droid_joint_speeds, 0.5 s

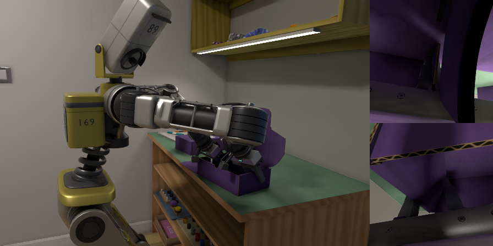R joints 86 55 -105 117 -136 64 -112, 494 -223 47, 57 -3 -82, -11 99 -11, 38. L joints 93 10 -119 101 45 -70 111, 496 9 22, 64 3 -76, -4 100 0, 2. Torso joints 360. Base. Camera -158 -912 400, 45 88 -17, 89 -45 2

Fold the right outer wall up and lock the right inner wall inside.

[-0.06, 0.08, -0.02, 0.04, -0.27, -0.10, 0.09, 0.90, 0.00, 0.00, 0.00, 0.00, 0.00, 0.00, 0.00, 1.00, 0.000, 0.000, 0.000, 0.000]
